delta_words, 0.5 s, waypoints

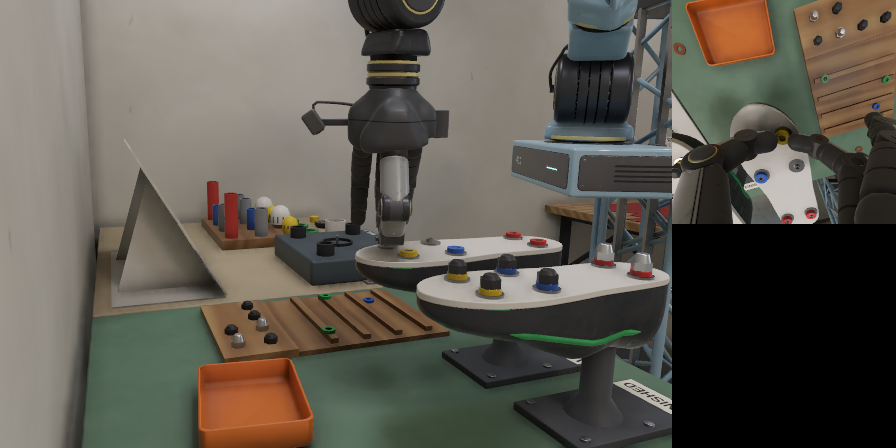R 64 139 675, 0 100 5, -1 -5 100, 11, tips 0 -20 158, 30 109 168, 0 15 160, -30 109 168. Camera 316, 0 18 98, 100 -1 0

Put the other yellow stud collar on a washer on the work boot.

R down 3 close 11t500503498i500501500m500496499r500501500
